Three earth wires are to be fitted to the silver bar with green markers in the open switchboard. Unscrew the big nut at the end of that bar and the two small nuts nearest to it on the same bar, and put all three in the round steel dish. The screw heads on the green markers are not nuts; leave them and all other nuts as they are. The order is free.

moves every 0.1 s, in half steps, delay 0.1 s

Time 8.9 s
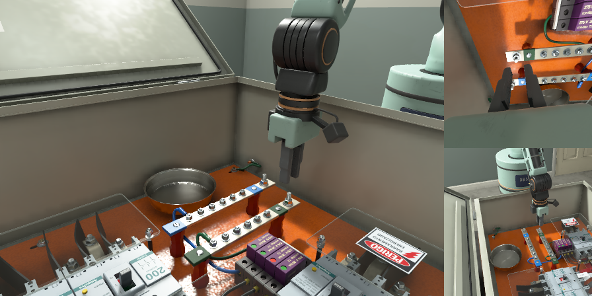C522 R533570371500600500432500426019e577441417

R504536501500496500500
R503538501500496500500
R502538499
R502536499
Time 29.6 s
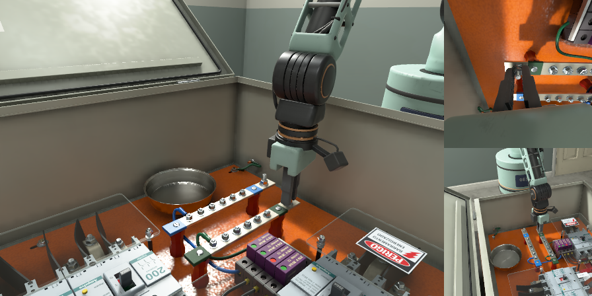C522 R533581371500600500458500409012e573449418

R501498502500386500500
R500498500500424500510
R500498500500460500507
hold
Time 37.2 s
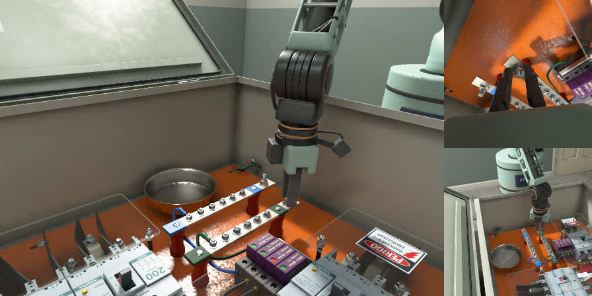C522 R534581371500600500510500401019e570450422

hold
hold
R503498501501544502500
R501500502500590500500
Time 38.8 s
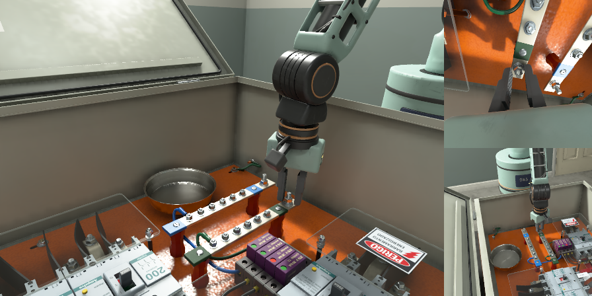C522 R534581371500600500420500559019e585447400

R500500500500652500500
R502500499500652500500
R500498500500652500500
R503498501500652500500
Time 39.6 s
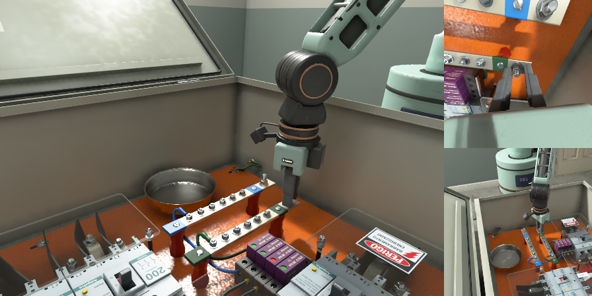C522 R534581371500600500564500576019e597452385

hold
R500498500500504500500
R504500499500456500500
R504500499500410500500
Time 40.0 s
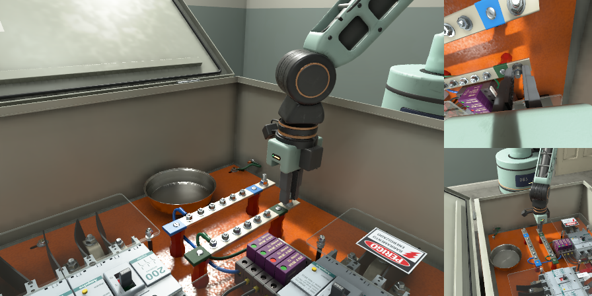C522 R533581371500600500579500561013e597452384

R502500499500372500500
R502500499500356500496
R502500499500348500500
R502500499500348500500
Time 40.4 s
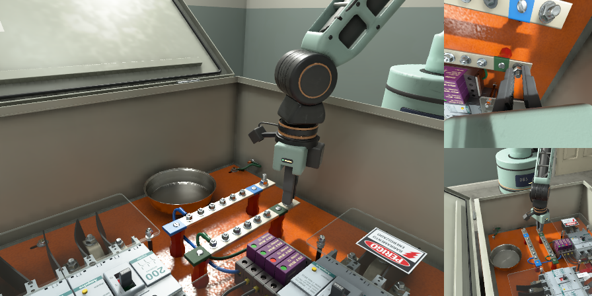C522 R533581371500600500527500596012e592449390

R502500499500348500500
R502500499499348498500
R504500499499348498500
R504500499499348498500
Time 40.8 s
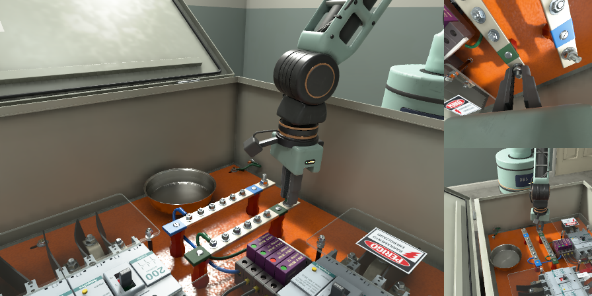C522 R533581371500600500448500585012e587447398

R504500499500348500500
R504500499500348500500
R502500499500348500500
R503500501499348498500
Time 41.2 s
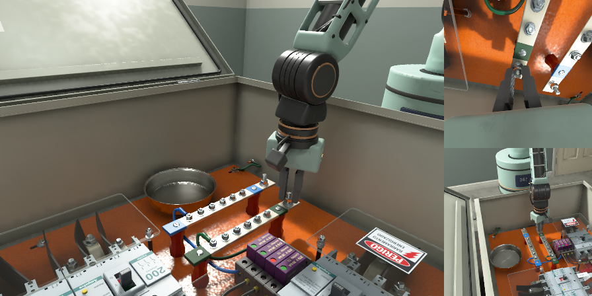C522 R533581371499600500402499520012e581446406

R503500503499348498500e468504548
R503500501499348498500
R503500501500348500500
R502500499500348500500
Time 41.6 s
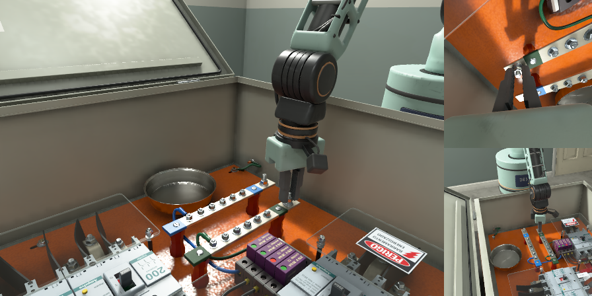C522 R533581371500600500419500442012e576447413

R502500499500348500500
R503500501500354500500
R503500501500386500500
R503500501500424500510
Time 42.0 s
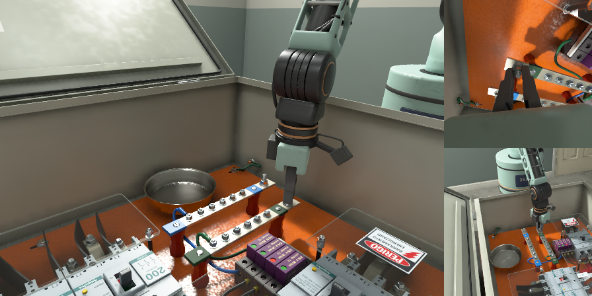C522 R533581371500600500486500401012e571449420

R503500501500462500507
hold
hold
hold
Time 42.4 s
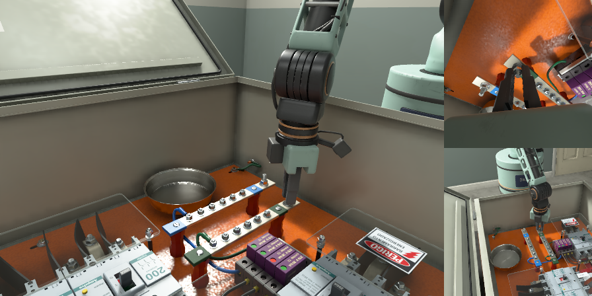C522 R533581371499600500510500401013e570450422

R500498500500500500500
hold
hold
hold
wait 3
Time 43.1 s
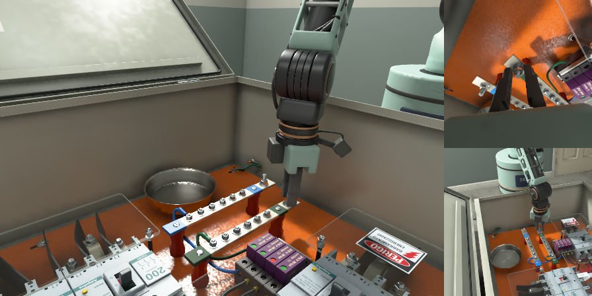C522 R534580371500600500511500401020e570450422

hold
hold
R500498500
hold
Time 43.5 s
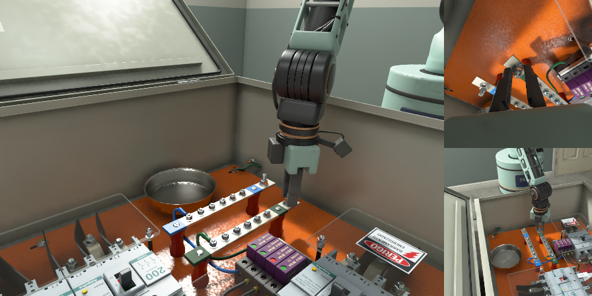C522 R534580371500600500511500401020e571450422

R499500498
R498500501
R498500501500508500500
R499500503500546500500
R501498502500590500500
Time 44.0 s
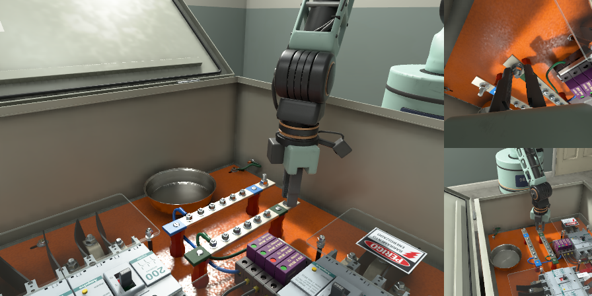C522 R533581371500600500509500400020e571450421

R502498499500626500500
R502498499500644500500
R502498499500650500500
R502498499500652500500
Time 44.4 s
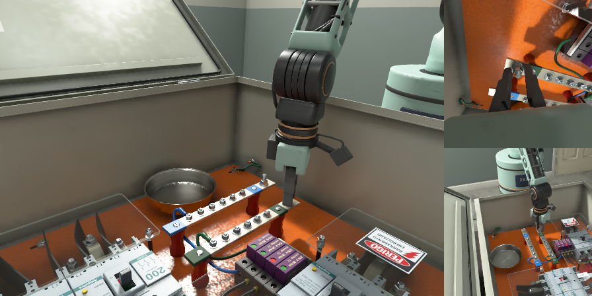C522 R533581371500600500447500415020e575448415

R500498500500652500500
R500498500500652500500
R500500500500652500500
R500500500500652500500
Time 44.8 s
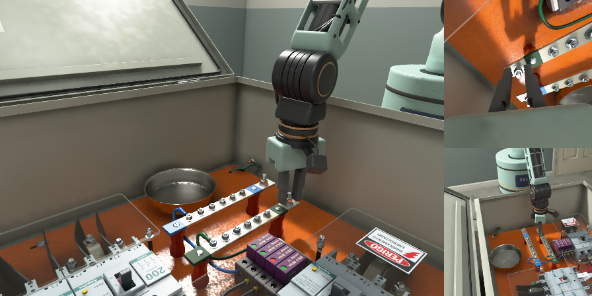C522 R534581371500600500404500471020e578447409

R500500500500652500500
R500498500500652500500
R500498500500652500500
R500498500500650500500e540508445
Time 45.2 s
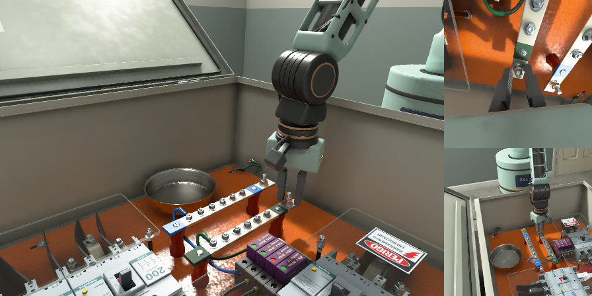C522 R534581370500600500420500560020e585447400

R500498500500650500500
R500498500500650500500
R501498502500652500500
R500500500502652499500
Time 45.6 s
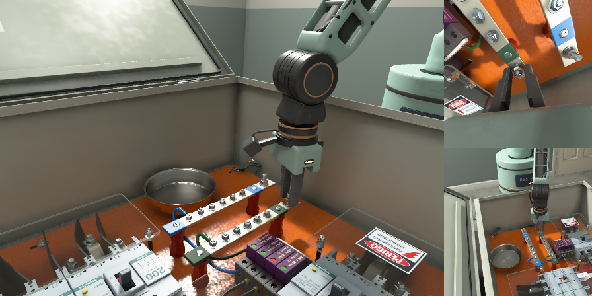C522 R534580371500600499489501599020e591448392

R501500497502652499500
R501498497500646500500
R499498498500614500500
R500500500501576502489
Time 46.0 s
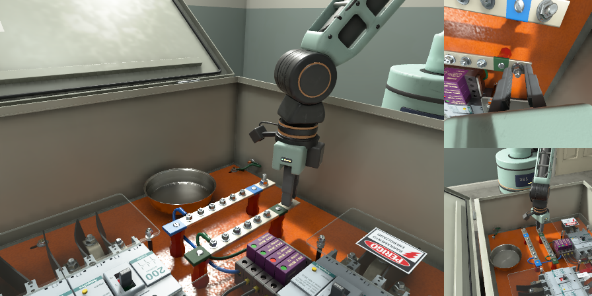C522 R534581371500600500564500577020e597452385

hold
R501500502500506500500
R501500502500456500500
R499498503500408500500
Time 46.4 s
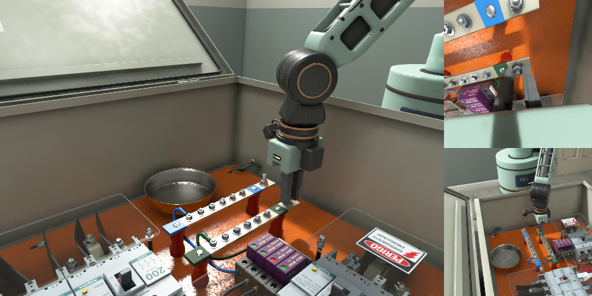C522 R534581370500600500579500561013e597452384

R499498503500372500500
R499498503500356500495
R498498501500350500504
R498498501500348500500
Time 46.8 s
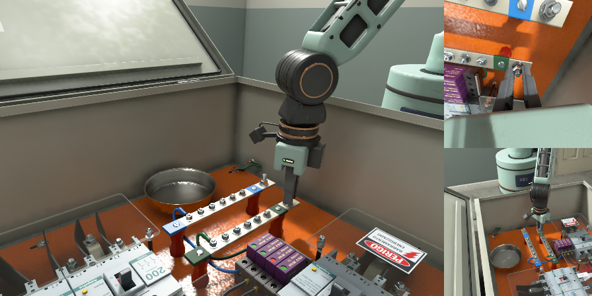C522 R534581371500600500527500596012e592449391

R498498501500348500500
R497498499500348500500
R497498499498348501500e467492544
R497498499498348501500
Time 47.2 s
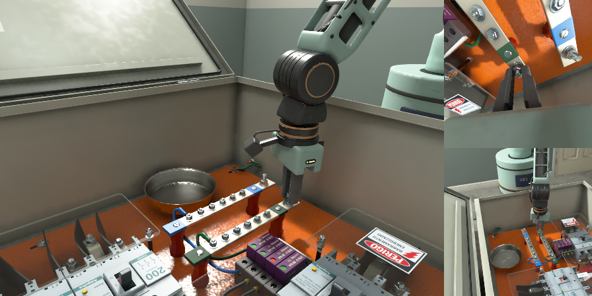C522 R534581371500600500448500585012e586447398

R499498496498348501500
R499498496500348500500
R499498496500348500500
R501498496500346500500
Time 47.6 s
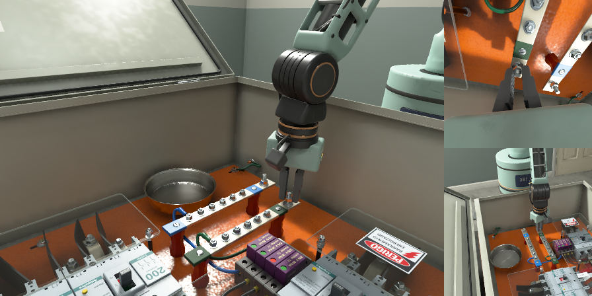C522 R533580371500600500402500520012e581446405

R499498496498346501500
R502498495497346499500
R504498494499348498500
R505498496499348498500
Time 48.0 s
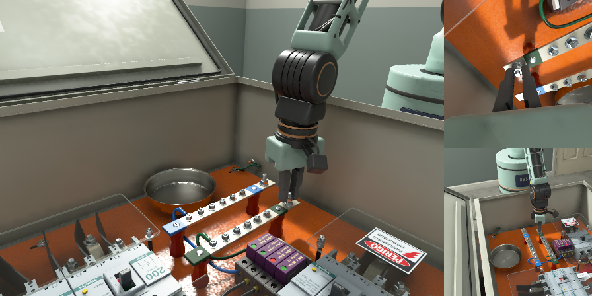C522 R533580371500600500419500442012e576447413

R503498497499348498500
R503498497499354498500
R504498499499386498500
R506498498500424500510
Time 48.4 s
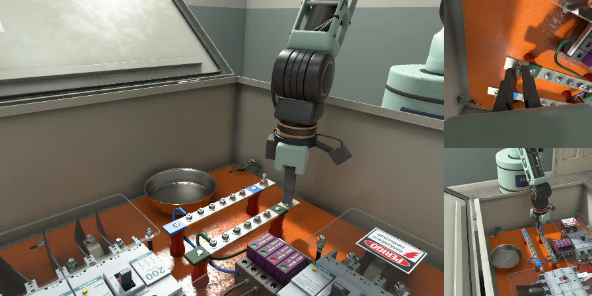C522 R533580371500600500485500401012e571450421

R506498498500460500507
hold
hold
R504498499
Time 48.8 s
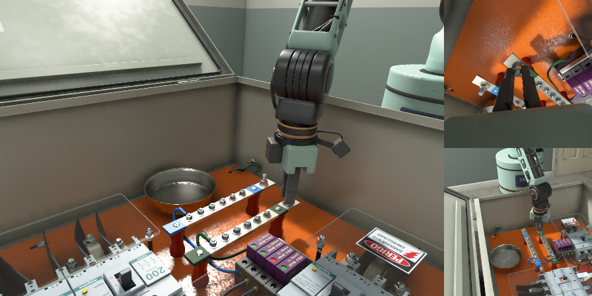C522 R533580371500600500510500401020e570450422

hold
hold
hold
R501500502500546500500
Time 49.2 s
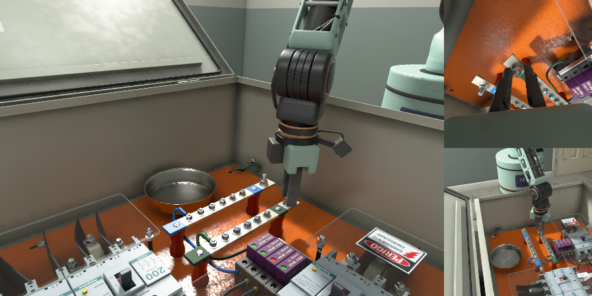C522 R533580370500600500510500401019e570450422

R501500502500592500500
R500498500500630500500
R500498500500646500500
R500498500500650500500e536484445
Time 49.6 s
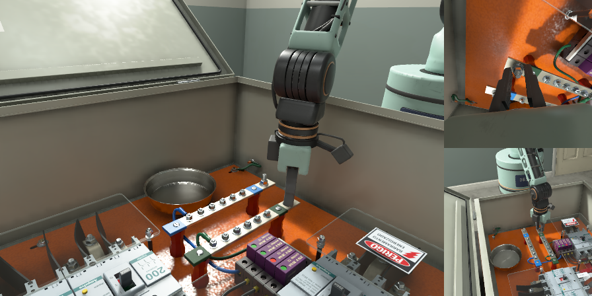C522 R533580371500600500456500410019e573448417

R500500500500652500500
R500498500501652502500
R500498500501652502500
R500498500501652502500
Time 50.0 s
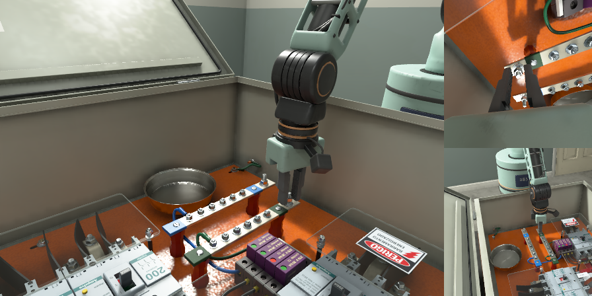C522 R534580371500600500404500471020e579446409

R500498500500652500500
R500498500500652500500
R500498500500652500500
R500500500500652500500
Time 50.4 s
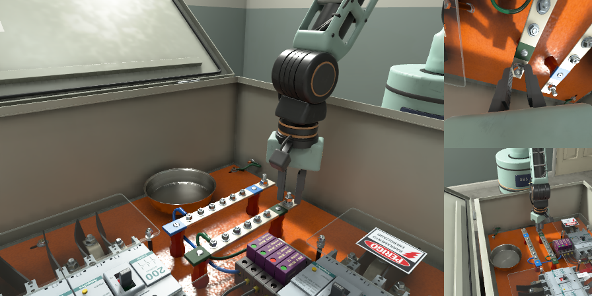C522 R534580371500600500414500551019e584446401

R500500500500652500500
R500500500500650500500
R500498500500650500500
R500498500500650500500
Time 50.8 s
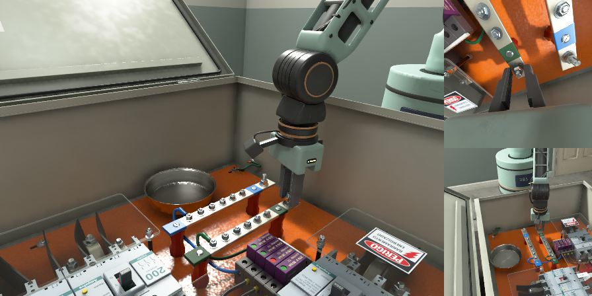C522 R534580371500600500478500598020e589448394

R500498500500652500500
R500500500500652500500
R500500500500646500500
R500498500500614500500
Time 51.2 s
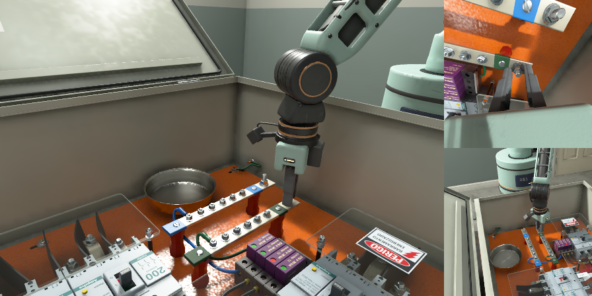C522 R533580370500600500557500582019e595450387

R500498500500576500489e524516472
hold
R500500500500506500500
R500500500500456500500
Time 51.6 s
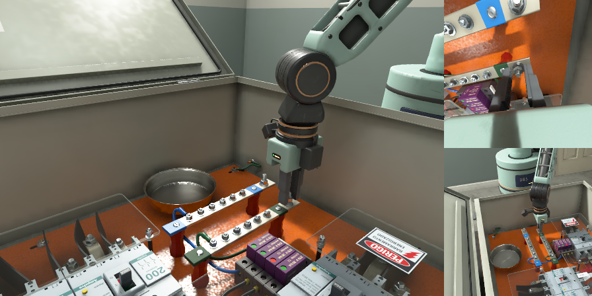C522 R534580370500600500580500560013e598452384

R501500502500408500500
R501498502500372500500
R500498500500356500495
R500498500500350500504
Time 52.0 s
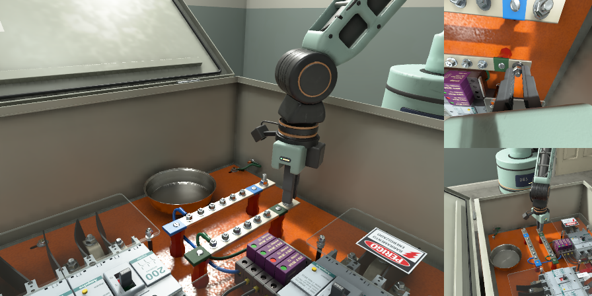C522 R534580371500600500536500593012e594450389

R500498500500350500500
R500498500500348500500
R499498498500348500500
R499498498498348501500
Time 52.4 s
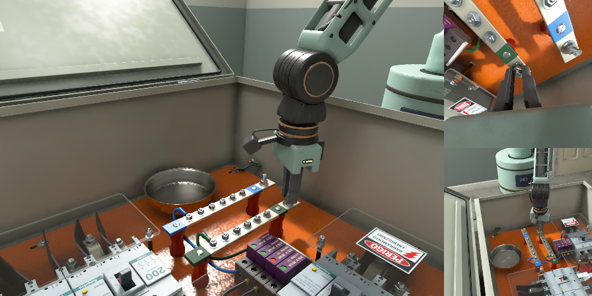C522 R534580371500600500466500594012e590448394

R499498498498348501500
R499498498498348501500
R499498498500348500500
R501498497500350500500
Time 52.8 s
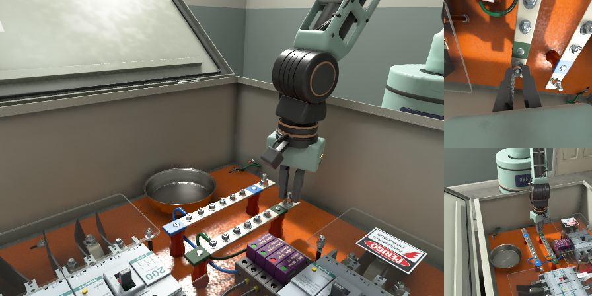C522 R533580371500600500404500529012e582446404

R501498497500350500500
R501498497497348499500
R501498497499348498500
R501498497499348498500e470508547
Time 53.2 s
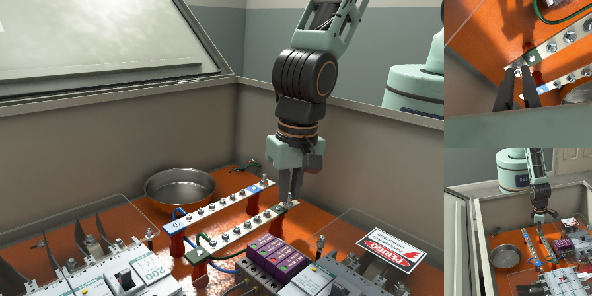C522 R533580371500600500413500450012e577447412

R501498497500348500500
R503498497498348501500
R503498497497356499500
R504498499499386498500
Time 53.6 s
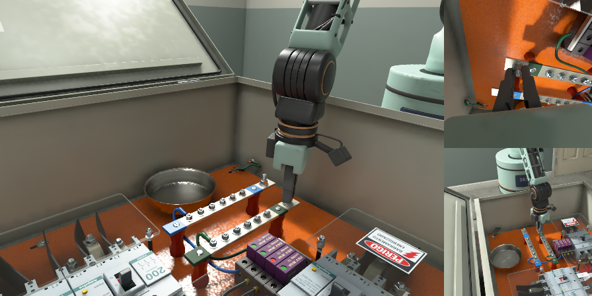C522 R533580371500600500477500403012e573448419

R504498499499424498510
R504498499500462500507
hold
hold
